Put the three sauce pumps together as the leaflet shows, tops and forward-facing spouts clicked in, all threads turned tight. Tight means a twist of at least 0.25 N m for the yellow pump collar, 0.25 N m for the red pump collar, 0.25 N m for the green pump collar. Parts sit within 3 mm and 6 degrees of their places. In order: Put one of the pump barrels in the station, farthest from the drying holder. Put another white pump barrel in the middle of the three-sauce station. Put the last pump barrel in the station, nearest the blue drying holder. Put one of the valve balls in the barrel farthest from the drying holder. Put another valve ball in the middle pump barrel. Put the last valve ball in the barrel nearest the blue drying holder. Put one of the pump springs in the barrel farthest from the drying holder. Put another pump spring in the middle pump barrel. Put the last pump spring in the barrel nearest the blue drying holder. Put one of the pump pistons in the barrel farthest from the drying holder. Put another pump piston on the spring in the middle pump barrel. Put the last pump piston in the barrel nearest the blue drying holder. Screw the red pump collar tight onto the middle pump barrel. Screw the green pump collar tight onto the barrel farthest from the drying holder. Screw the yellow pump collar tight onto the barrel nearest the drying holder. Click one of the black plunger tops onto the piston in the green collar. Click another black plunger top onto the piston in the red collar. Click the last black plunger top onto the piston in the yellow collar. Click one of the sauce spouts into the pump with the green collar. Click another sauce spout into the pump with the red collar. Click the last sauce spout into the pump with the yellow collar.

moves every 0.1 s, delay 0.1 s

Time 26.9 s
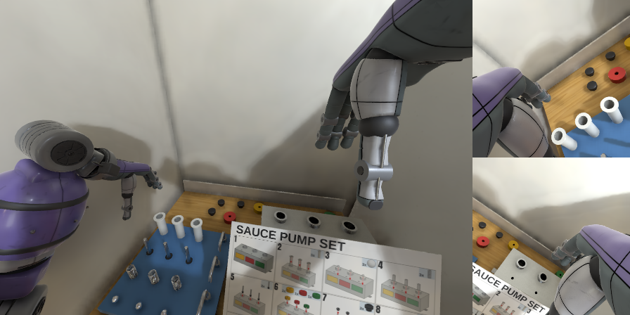C527 R533523288500600500521500598096t515488623i521606624m504606625r487607622e597504261 L442576334500600500478500402096t515512623i521394624m504394625r487393622e410587276

hold
B495500500
B482500500
B465500500
B453500501
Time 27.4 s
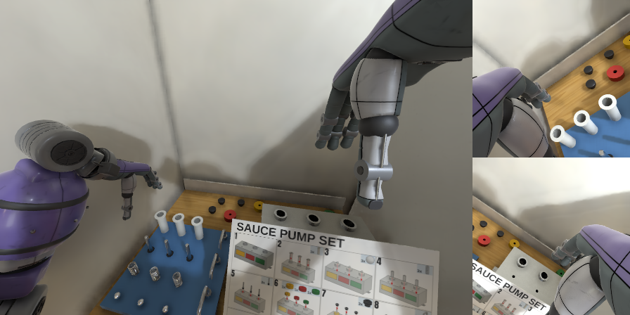C527 R533523288500600499521501598096t515488623i521606624m504606625r487607622e597504261 L442576334500600499478499402096t515512623i521394624m504394625r487393622e410587276

B450500501
B456500501
B470500500
B487500500
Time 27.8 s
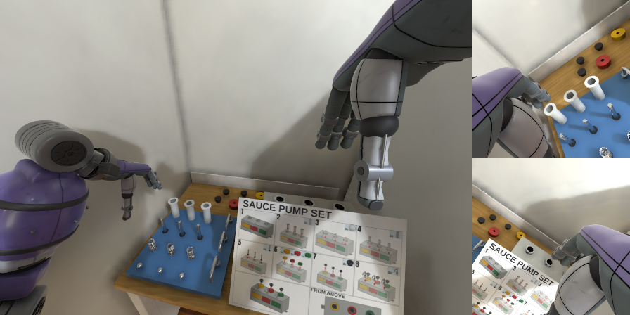C527 R533523288500600500521500598096t515488623i521606624m504606625r487607622e598504263 L442575334500600500478500402096t515512623i521394624m504394625r487393622e411587279

hold
hold
hold
hold
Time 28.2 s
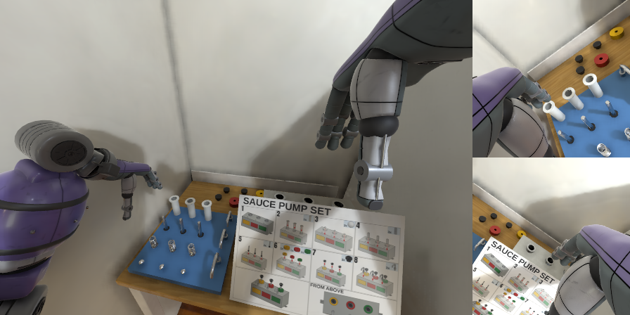C527 R533523288500600500521500598096t515488623i521606624m504606625r487607622e597504260 L442576334500600500478500402096t515512623i521394624m504394625r487393622e410587275

hold
hold
hold
hold
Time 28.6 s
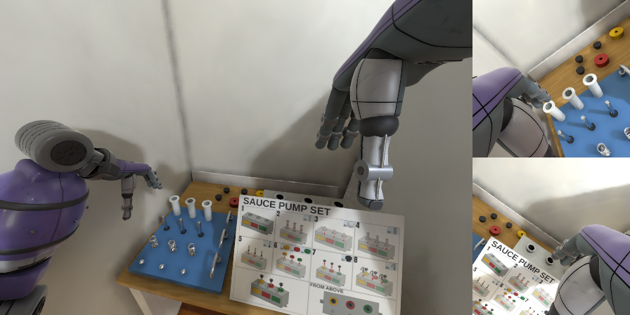C527 R533523288500600500521500598096t515488623i521606624m504606625r487607622e597504261 L442576334500600500478500402096t515512623i521394624m504394625r487393622e410587276

hold
hold
Lr500503501
Li501500500m501500500r500525500
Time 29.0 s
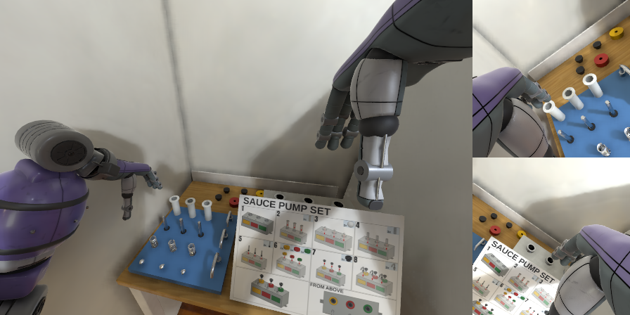C527 R533523288500600500521500598096t515488623i521606624m504606625r487607622e597504261 L442576334500600500478500402096t515512623i521394624m504394625r487393622e410587276

Li502500500m502500500r501555484
Li502500500r502559458
Lr503538446
Lr501511464
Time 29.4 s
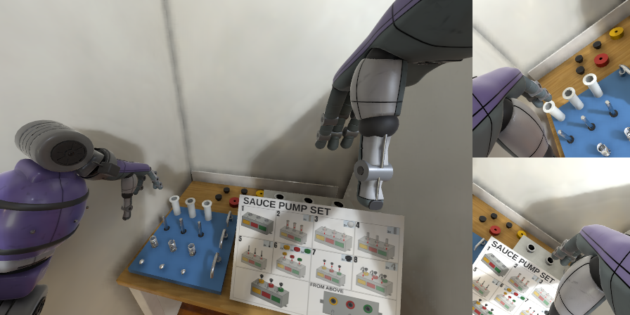C527 R533523288500600500521500598096t515488623i521606624m504606625r487607622e597504261 L442576334500600500478500402096t515512623i523395624m506394625r489455593e410587276

Lr501501484
Lr500500495
R499501500t500503501i500497501m500497500r500497500 Lt500497501i501506501m500503500
R494503502499499501500t500508501i500492501m500491500r500491500e499496498 Lt500491501i501512501m500509500e496498499
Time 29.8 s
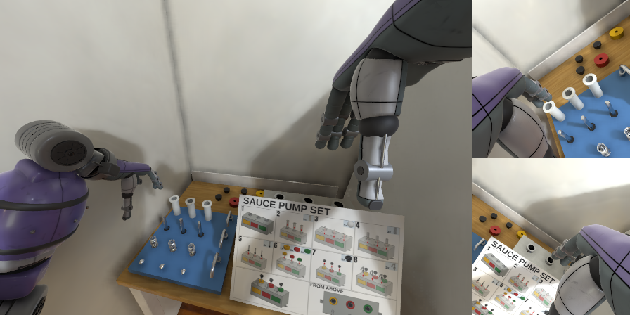C527 R533523288500600500521500598096t515488623i521606624m504606625r487607622e597504261 L442576334500600500478500402096t515512623i523395624m506394625r490460567e410587276

R487506504497497503500t500512501i500489501m500488500r500488500e497493497 Lt500488501i500514501m500512500
R477511508495495505500t500512500i500488500m500488500r500488500e495492499 Lt500489500i500512500m500512500
R468517511493494507500t500511500i500489500m500488500r500488500e490492503 Lt500489500i500511500m500512500
R460523512491493509500t500512500i500489500m500488500r500488500e485499512 Lt500488500i500504500m500512500
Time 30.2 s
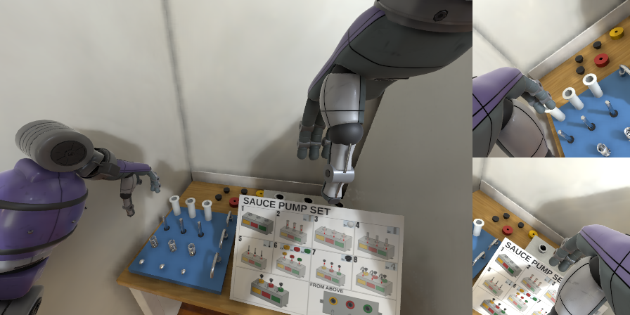C527 R526527290495600495516506598076t515501624i521592625m504593625r488593622e596502260 L442576334500600500479500402074t515499624i524411626m506407625r490460566e409587276

R453527511488492511500t500514500i500489500m500488500r500488500e481509522 Lt500493500i500504500m501505500
R452528508487492512500t500512500i500489500m500488500r500488500e479517527 Lt500495500i500503500m501504500
R453528506487493513500t500510500i500488500m500488500r500488500 Lt500496500i500504500m500502500
R455527502487494513500t500509500i500490500m500493500r500495500 Lt501486499i499508499m500508499r500500498
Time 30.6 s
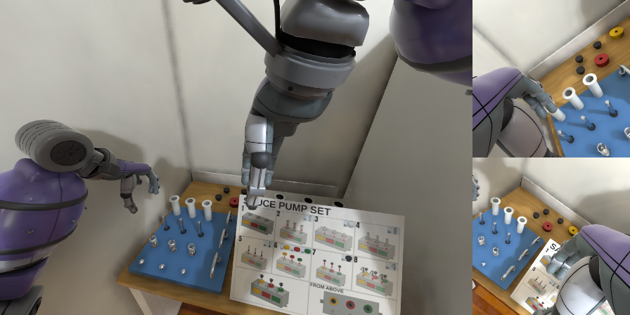C527 R506538294482596477503524597046t515516624i521578626m504577625r488577622e588504268 L442576334500600500479500402058t515490624i524417626m507416625r490460566e409587276

R456526498486495513500t500502500i500494500m500495500r500495500 Lt500496500i500502500m500502500r500501500
R458526495485495513500t500503500i500497500m500497500r500497500 Lt500503500i500498500m500499500r500500501
R462525494485496513500t500500499i500498500m500499500
R465524492485497512500t501509498i500494499m500498499
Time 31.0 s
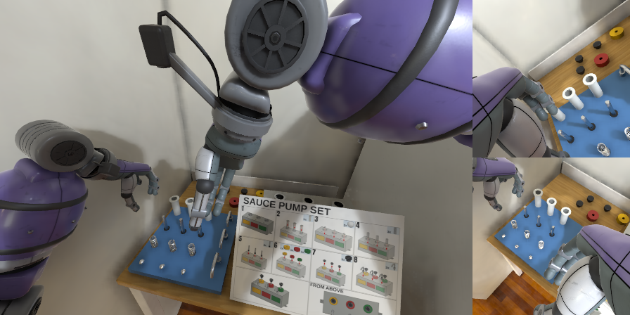C527 R488548292468584456490543590033t515522624i521570626m504570625r488571622e579515278 L442576334500600500479500402052t515486624i524419625m506419625r490460566e409587276

R468523491485497512500t500502500i500500499m500499500
R470522490484498511500t500504500i500498500m500498500
R473523489484499511500t499498501i500503500m500500501e491532508
R476522488484499511500e492532506
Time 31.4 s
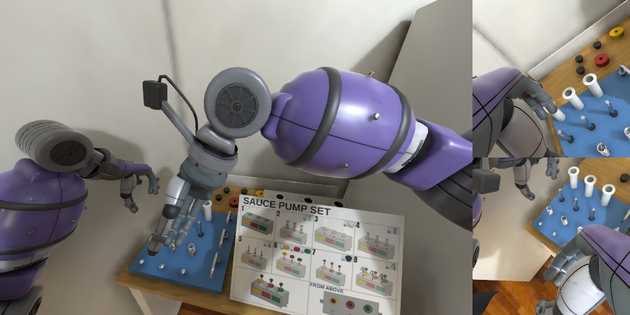C527 R474557288458566438478559578027t515526624i521567625m504569625r488570622e573528284 L442576334500600500479500402055t515488624i524418625m506418625r490460566e409587276

R479523487483499510500i500502500
R482524486482500509500
R485524486483500509500 L500499500
R488526485482500509500
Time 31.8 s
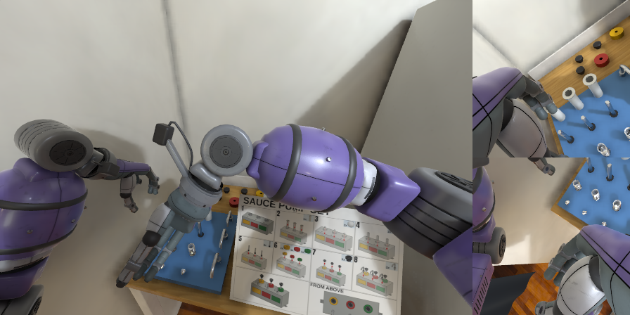C527 R465565282450542424468572561029t515525624i521569625m504569626r488570622e570542286 L442575334500600500478500402055t515488624i524418625m506418625r490460566e409586276

R490528485482501508500
R493530484482501506500
R496533482481501505500
R499534480482502504500
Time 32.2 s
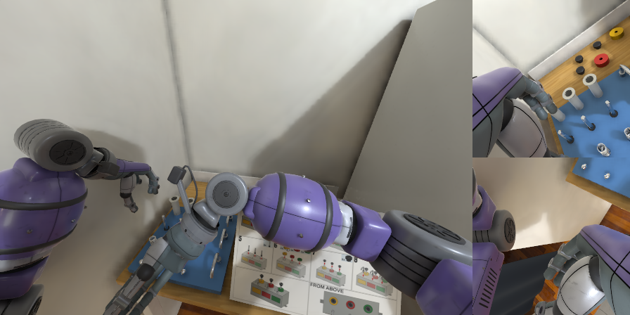C527 R461576275447515417460582541029t515525624i521569625m504569626r488570622e569560284 L442575334500600500478500402055t515488624i524418625m506418625r490460566e409586276

R500536477482502503500
R502539474482502503500
R504542471481502501500
R506544467481501500500
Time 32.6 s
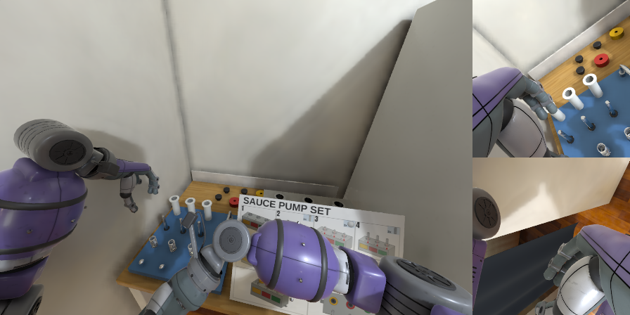C527 R461591265444490418456588520029t515525624i521569625m504569626r488570622e570577276 L442575334500600500478500402055t515488624i524418625m506418625r490460566e409586276

R508546463481501499500
R509545460481501497500
R509543460482501496500
R509542459484500495500
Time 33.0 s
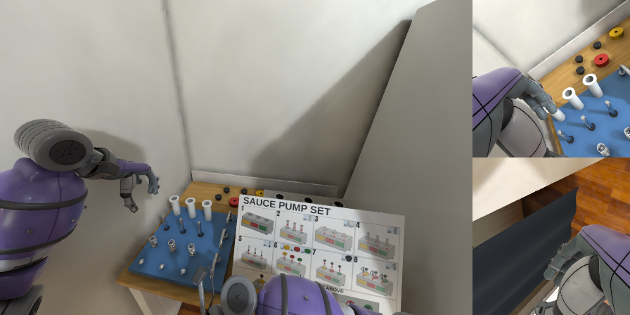C527 R464608250442469424458591495029t515525624i521569625m504569626r488570622e573593264 L442575334500600500478500402055t515488624i524418625m506418625r490460566e409586276

R510541458485500493500
R511540457485500492500
R512540456485500491500
R512540457486500491500
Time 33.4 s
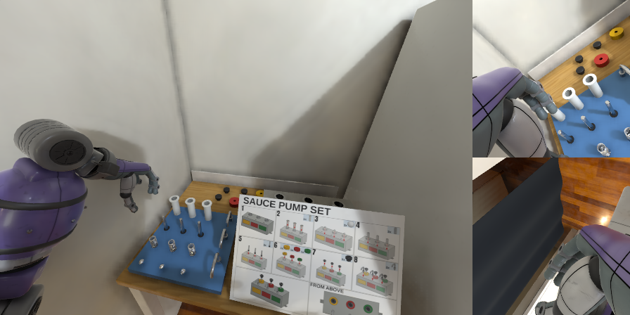C527 R468625233439458433466591474029t515525624i521569625m504569626r488570622e576602251 L442575334500600500478500402055t515488624i524418625m506418625r490460566e409586276

R513539458487500490500
R514538460488499488500
R511527472492499491500
R504511489
